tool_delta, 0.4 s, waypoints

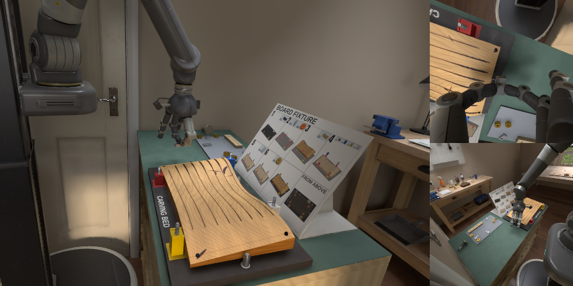R -95 294 855, -1 100 2, -56 -2 83, 12, tips 0 -20 158, 30 104 173, 0 15 160, -30 100 174. Base. Camera 407, 3 32 95, 100 -9 0

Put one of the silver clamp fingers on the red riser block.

R577425499500499525488t500503499i500500500m500496498r500500500 B500500500
